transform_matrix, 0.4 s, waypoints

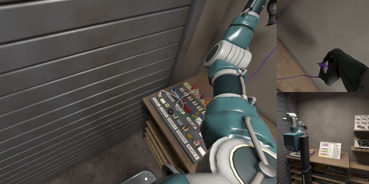R 355 -761 1324, -47 -9 -88, 19 -98 0, 1, tips 18 36 105, 19 57 107, 7 46 63, -11 43 56, -22 42 51. Base. Head -25 52. Camera 122 -39 1541, 56 -26 -79, -42 -91 0
matrix: 0.859 0.193 -0.474 0.355 0.169 -0.981 -0.093 -0.761 -0.483 -0.001 -0.876 1.324; gripper: 0.001; thumb: 0.018 0.036 0.105; index: 0.019 0.057 0.107; middle: 0.007 0.046 0.063; ring: -0.011 0.043 0.056; little: -0.022 0.042 0.051
base: 0.000 0.000 0.000
head: -0.437 0.906

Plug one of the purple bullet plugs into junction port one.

matrix: 0.789 0.340 -0.512 0.392 0.281 -0.940 -0.192 -0.757 -0.546 0.007 -0.838 1.346; gripper: 0.000; thumb: 0.020 0.041 0.103; index: 0.020 0.050 0.103; middle: 0.007 0.046 0.062
head: -0.436 0.906
